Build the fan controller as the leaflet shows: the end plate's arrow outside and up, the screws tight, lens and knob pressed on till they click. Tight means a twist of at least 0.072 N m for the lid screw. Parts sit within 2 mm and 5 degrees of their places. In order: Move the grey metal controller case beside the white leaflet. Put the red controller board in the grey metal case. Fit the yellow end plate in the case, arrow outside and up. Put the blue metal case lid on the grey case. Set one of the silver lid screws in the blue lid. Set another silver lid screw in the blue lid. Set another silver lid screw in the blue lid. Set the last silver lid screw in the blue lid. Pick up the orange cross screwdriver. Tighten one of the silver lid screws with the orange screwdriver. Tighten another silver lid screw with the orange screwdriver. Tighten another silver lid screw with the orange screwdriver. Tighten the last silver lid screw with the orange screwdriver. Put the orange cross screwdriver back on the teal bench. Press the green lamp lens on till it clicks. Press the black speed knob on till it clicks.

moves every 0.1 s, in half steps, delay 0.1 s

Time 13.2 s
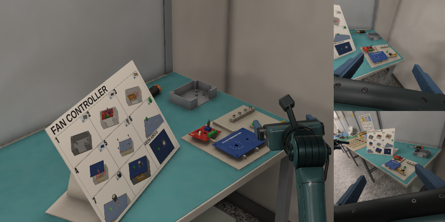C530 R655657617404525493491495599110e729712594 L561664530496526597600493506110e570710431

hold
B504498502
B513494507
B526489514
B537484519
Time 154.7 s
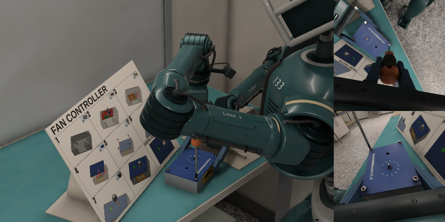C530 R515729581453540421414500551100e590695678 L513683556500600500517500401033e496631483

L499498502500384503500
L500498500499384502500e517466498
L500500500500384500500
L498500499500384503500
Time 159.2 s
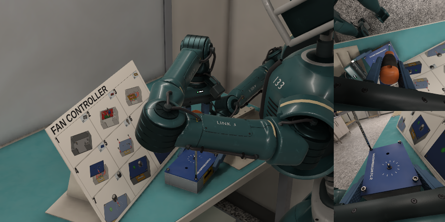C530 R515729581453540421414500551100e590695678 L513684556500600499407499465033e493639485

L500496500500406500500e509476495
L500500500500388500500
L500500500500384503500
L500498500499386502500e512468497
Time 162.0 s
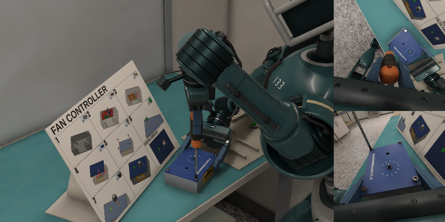C530 R515729581453540421414500551100e590695678 L513684556500600500501500600033e513605486

L500506500501618498500
L500506500501618498500e472536493
L500506500501620498500
L500506500501618498500
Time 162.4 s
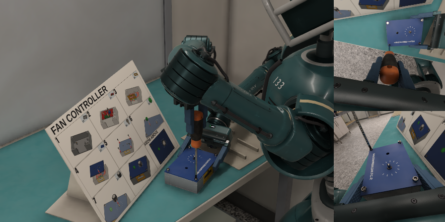C530 R515729581453540421414500551100e590695678 L513684556500600500579501561033e506613484

L499506502502618497500e477538494
L499506502501620496500
L500504500502618497500
L500504500502618497500e481536495
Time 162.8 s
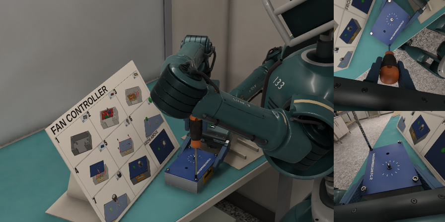C530 R515729581453540421414500551100e590695678 L513684556500600499597500477033e501621483

L500504500502618497500
L500504500501620498500e484532500
L500504500502618497500
L500504500501618496500
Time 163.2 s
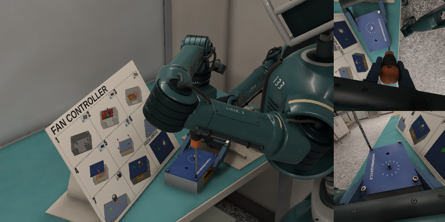C530 R515729581453540421414500551100e590695678 L513684556499600500542500409033e498627483

L499504502500620497500e488530503
L500504500502618497500
L500504500502618497500
L500504500501618498500e490528503
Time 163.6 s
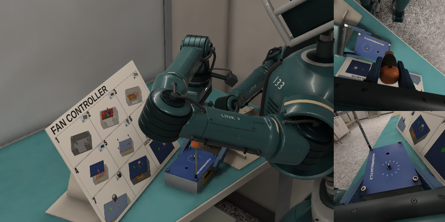C530 R515729581453540421414500551100e590695678 L513684556500600499456499410033e495634484

L499504502501610498500
L500504500501570498500
L500504500501526498500
hold
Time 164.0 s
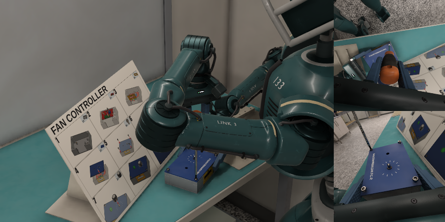C530 R515729581453540421414500551100e590695678 L513684556499600499407499463033e493639485

hold
L499498502
L499492502501492498500
L500492500500450500500e507480495
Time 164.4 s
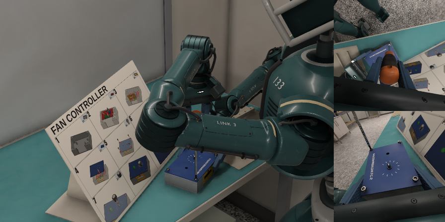C530 R515729581453540421414500551100e590695678 L513684556499600499406499465033e493639485

L500496500500406500500e511470493
L500498500500388500500
L500500500500384503500
L500500500499384502500
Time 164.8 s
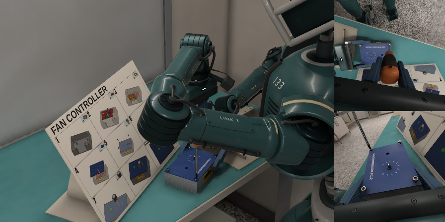C530 R515729581453540421414500551100e590695678 L513683556500600500443500418033e495634484

L500500500500384500500e514470496
L500500500499384502500
L500498500499384502500
L497498500500384503500e515470497
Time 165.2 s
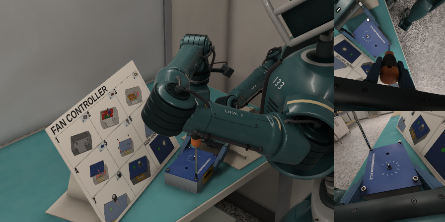C530 R515729581453540421414500551100e590695678 L513683556500600500528500404033e498628483

L498500499500384503500
L501500498499384502500e518466499
L500500500499384502500
L500500500499384502500e522464502
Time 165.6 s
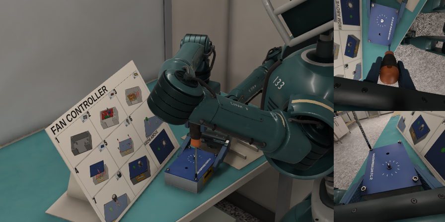C530 R515729581453540421414500551100e590695678 L513683556500600500592500461033e501621483

L500500500500384503500
L498500499500384503500
L498500499500384500500e527464504
L500498500499384502500
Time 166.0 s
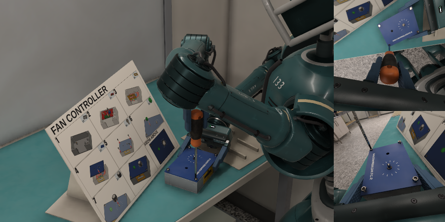C530 R515729581453540421414500551100e590695678 L513683556500600500588500548033e506614483

L500498500499384502500
L500500500499384502500
L500500497499386502500e537460514
L500500497499384502500
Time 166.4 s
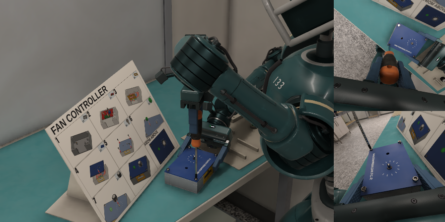C530 R515729581453540421414500551100e590695678 L513683556500600500517500599033e512606485

L501500498499392502500
L500506500499434502500
L500510500
hold
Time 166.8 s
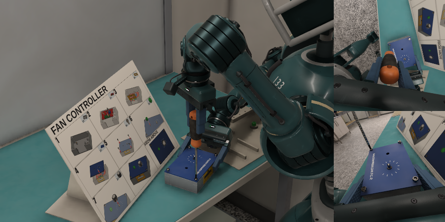C530 R515729581453540421414500551100e590695678 L513684556500600500447500585033e520599488

L500506497500508500500
L500506500500546500500
L500506500498588499500
L498506499500606497500
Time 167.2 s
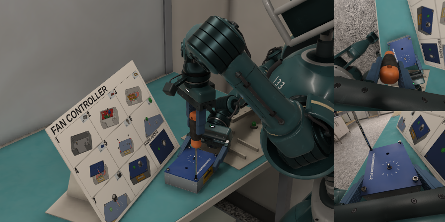C530 R515729581453540421414500551100e590695678 L513684556500600500459500591033e518600488

L498506499501610498500e466536485
L500506500501610498500
L500506500501610498500
L500506500501610498500
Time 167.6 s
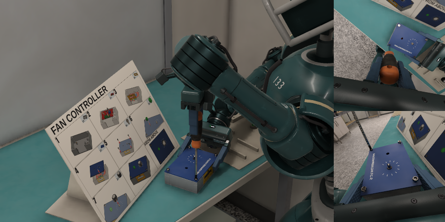C530 R515729581453540421414500551100e590695678 L513684556500600500538500593033e511608485

L500506500501610498500e475536493
L500506500500610497500
L499506502500610497500
L498506499502610497500e478534493
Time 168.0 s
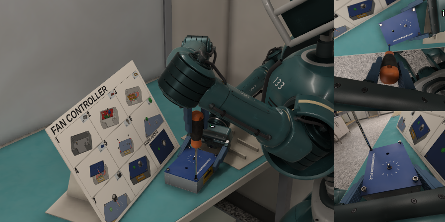C530 R515729581453540421414500551100e590695678 L513684556499600499594501535033e505615484

L498506499502610497500
L500506500501610498500
L499504502501612498500e483534499
L500504500502612497500
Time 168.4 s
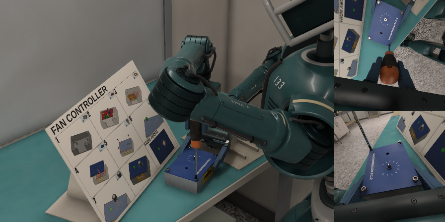C530 R515729581453540421414500551100e590695678 L513684556499600500589500455033e500622483

L500504500502602497500
L500504500501566498500
hold
hold
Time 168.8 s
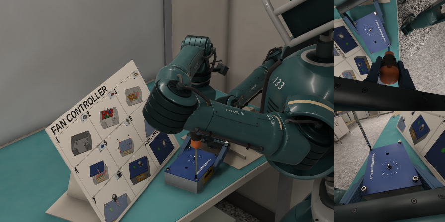C530 R515729581453540421414500551100e590695678 L513684556499600500541500409033e498628483

L499504502501504498500
hold
hold
L502504501501550498500e496508499
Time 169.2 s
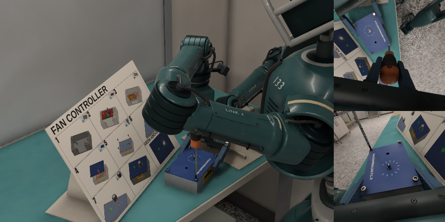C530 R515729581453540421414500551100e590695678 L513684556500600499540500408033e498628483

L502504501501588498500
L500504500501564498500
hold
L500504500501508498500
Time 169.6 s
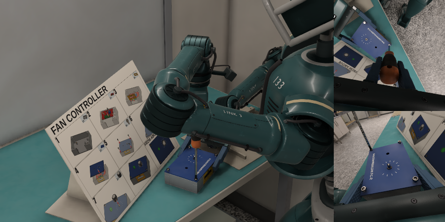C530 R515729581453540421414500551100e590695678 L513684556499600499501499400033e496630484

hold
hold
L500504500501550498500
L500504500501588498500e492522501
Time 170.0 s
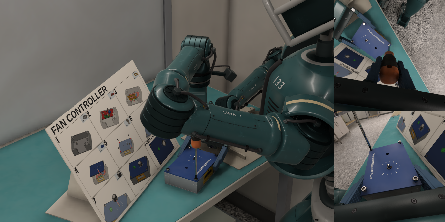C530 R515729581453540421414500551100e590695678 L513684556499600499499499400033e496630484

L499504502500566497500
hold
L500504500501508498500
hold
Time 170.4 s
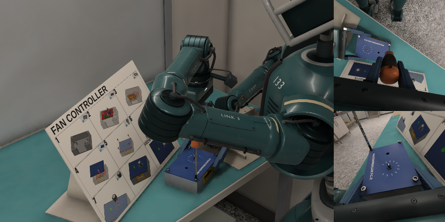C530 R515729581453540421414500551100e590695678 L513684556500600499459499409033e495633484

L500504500501512498500
L500504500501550498500
L500504500501584498500
L500504500501564498500
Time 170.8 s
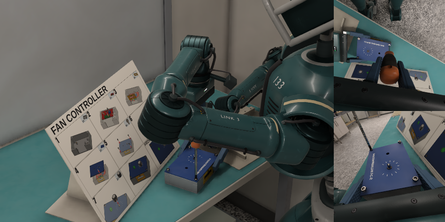C530 R515729581453540421414500551100e590695678 L513684556499600499445499416033e495634484

hold
hold
hold
L499504502501552498500e498508499
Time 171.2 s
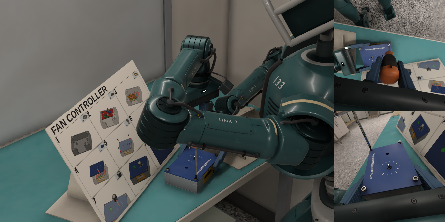C530 R515729581453540421414500551100e590695678 L513684556499600500426499433033e494637484

L499504502500590497500
L499504502501566498500
L500504500501526498500
hold
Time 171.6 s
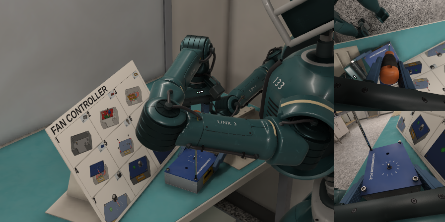C530 R515729581453540421414500551100e591695678 L513685556500600499406499467033e493639485

hold
L502504501501496498500
L502502501501486498500
L500498500501488498500
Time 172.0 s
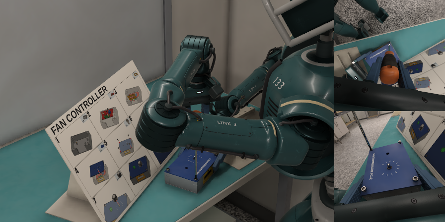C530 R515729581453540421414500551100e591695678 L513685556499600499406499467033e493639485

L500490500501488498500
L500484500500452500500
L500484500500410500500e511468496
L499486502499390502500e515460494
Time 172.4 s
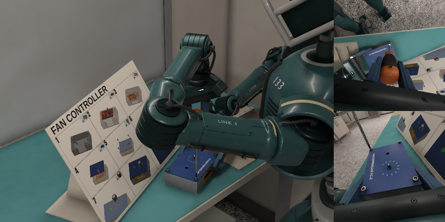C530 R515729581453540421414500551100e590695678 L513683556500600500415500448033e494637484

L499486502499386502500e515464497
L498488512500388503500e512466504
L498490522500388503500e512464514
L497496533500388500500e512464527
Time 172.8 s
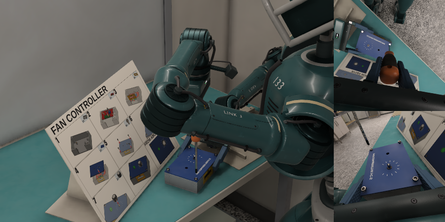C530 R515729581454540421414500551100e590695678 L513680557500600500484500401033e497629484

L496500540500388500500e511466537
L495500545500386503500e513466541
L495500545500386503500e516466544
L495500545500386503500e519464543
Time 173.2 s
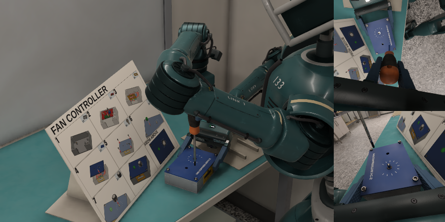C530 R515729581453540421414500551100e590695678 L512679565500600500565500424033e500621492

L496500543500388503500e521466545
L496500543500388500500e523468544
L495500545500388500500e527468547
L495498545500388503500
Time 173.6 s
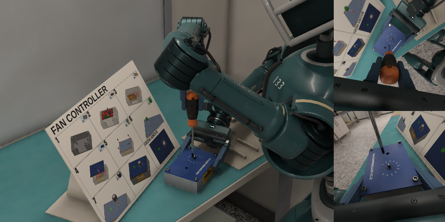C530 R515729581453540421414500551100e590695678 L511679575500600500600500501033e504613502

L495498545500386503500
L495500545500386503500
L496500543499388502500e538474551
L496500543499388502500e543476552
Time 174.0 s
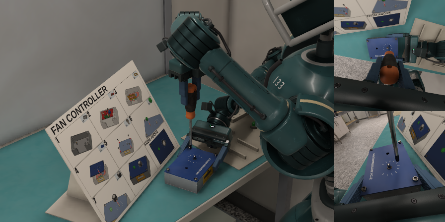C530 R515729581453540421414500551100e590695678 L510679586500600500564500577033e511607513

L494500539500388503500e541480548
L497506523500386503500e540480537
L499510507499386502500e540478524
L500510500499388502500
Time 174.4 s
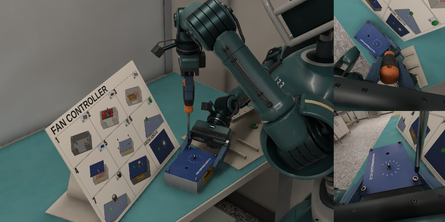C530 R515729581453540421414500551100e590695678 L509680594500600500482500598033e520602523

L501510498499396502500e521488512
L501508498500436500500e505498504
L498502499500478500500
hold
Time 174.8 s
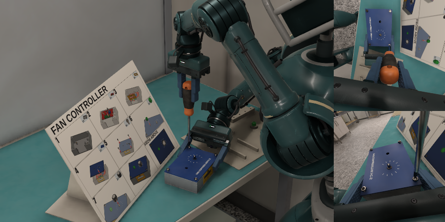C530 R515729581453540421414500551100e590695678 L510682594500600500422500563033e525599526

hold
L500500500
L498502499
hold
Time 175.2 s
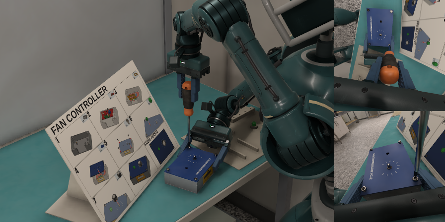C530 R515729581453540421414500551100e590695678 L509682593500600500421500561033e526599526

L498502499
L500504500
L500506500
L500510500
L500512500500508500500
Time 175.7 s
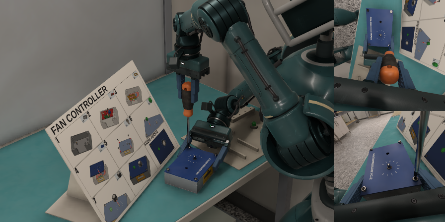C530 R515729581453540421414500551100e590695678 L509682593500600500421500562033e525600527

L500514500500548500500
L500514500501590498500
L500514500501608498500
L500514500500614497500
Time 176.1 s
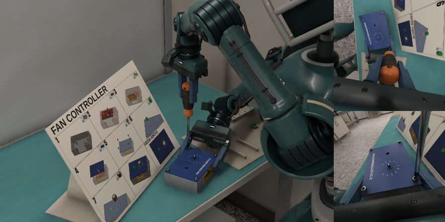C530 R515729581453540421414500551100e590695678 L509682593499600500447500585033e521602525

L500514500500614497500
L500514497500614497500
L500514497500614497500
L500514497498614499500e469532493
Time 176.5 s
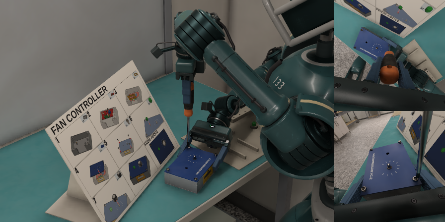C530 R515729581453540421414500551100e590695678 L509683594499600500530500595033e512609522

L500512497498614499500e473532496
L500512497498614499500e473534496
L500512497498614499500e474536497
L500512497500614500500e476536498
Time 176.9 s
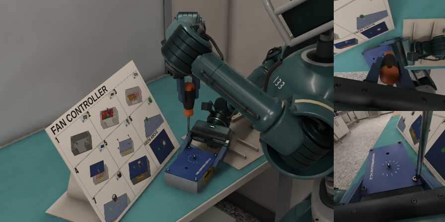C530 R515729581453540421414500551100e590695678 L509683594500600501592499540033e506615520

L498512499500614500500e479534501
L498512499499614502500e480534502
L498512499499614502500e482532501
L497512498500614500500e484530500
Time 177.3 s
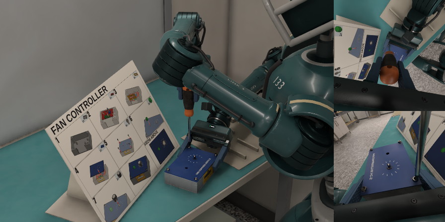C530 R515729581453540421414500551100e590695678 L510683594501600501590500455033e501623519

L496512499500614500500
L497512500502612501500
L497512500502614501500
L497512500502614501500
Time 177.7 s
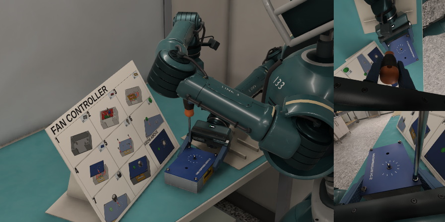C530 R515729581453540421414500551100e590695678 L510683593501600500525500403033e498629520

L497512500502614501500e492524501
L497512500502614501500e493520502
L496512502503614500500e492524501
L496512502503604500500
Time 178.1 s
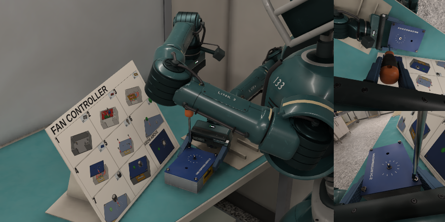C530 R515729581453540421414500551100e590695678 L510683593501600499442500419033e497634520

L498512503503566500500
hold
L499512502503504502500
hold
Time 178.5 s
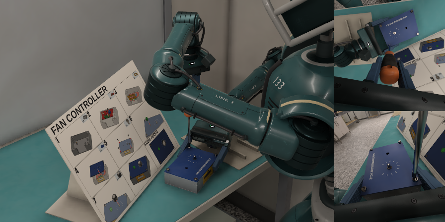C530 R515729581453540421414500551100e590695678 L509683593501600499410500456033e496637521

hold
L498502503
L498494503502492501500
L499492502502450501500
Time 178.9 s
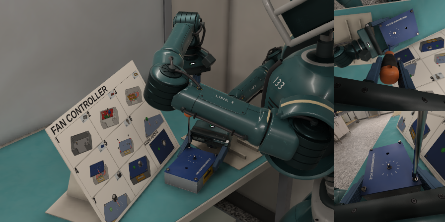C530 R515729581453540421414500551100e590695678 L509683593501600499410500457033e496636521

L500494500502406501500
L500498500499388502500e508474496
L500500500499384502500
L502500501500386500500
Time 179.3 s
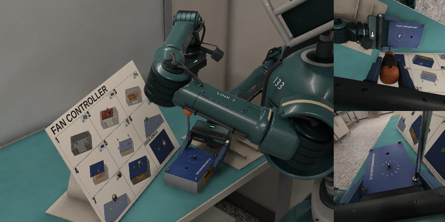C530 R515729581453540421414500551100e590695678 L509682593500600500450500413033e497633520

L500500500500384500500
L500500500499384502500e512470497
L500500500499384502500
L500500500500384503500
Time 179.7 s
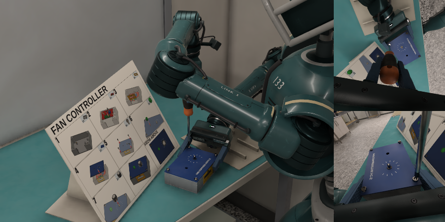C530 R515729581453540421414500551100e590695678 L509682593500600500536500407033e499627519

L500500500500384503500e517468498
L500498500499386502500
L500498500500384500500
L500500500500384500500e522468502
